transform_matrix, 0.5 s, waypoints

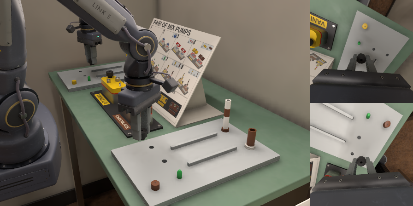R 343 -301 66, 0 0 -100, -87 -50 0, 27. L 403 314 82, 0 0 -100, -32 95 0, 26. Base. Camera 83 -877 439, 42 80 -42, 88 -47 -1
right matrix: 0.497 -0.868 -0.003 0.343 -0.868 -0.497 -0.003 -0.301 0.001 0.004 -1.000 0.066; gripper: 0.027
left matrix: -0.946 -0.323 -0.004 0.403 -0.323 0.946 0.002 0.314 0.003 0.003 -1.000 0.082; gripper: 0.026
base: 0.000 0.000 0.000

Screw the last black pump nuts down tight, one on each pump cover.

right matrix: 0.909 -0.418 0.001 0.384 -0.418 -0.909 0.001 -0.226 0.001 -0.001 -1.000 0.090; gripper: 0.000
left matrix: -0.500 -0.866 -0.005 0.414 -0.866 0.500 -0.003 0.190 0.005 0.002 -1.000 0.105; gripper: 0.000
